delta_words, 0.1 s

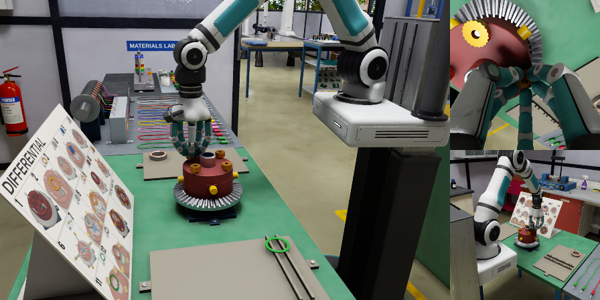R -83 367 911, 0 100 0, -15 0 99, 18, tips 0 -17 146, 16 -5 147, 11 13 146, -9 15 147, -17 -4 147. Base. Camera 513, 1 37 93, 100 -2 0

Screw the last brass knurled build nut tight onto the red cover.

R right 1 down 4 cw 27 open 1t500501500i500500501m499501500r499500501l501500501 B500500500
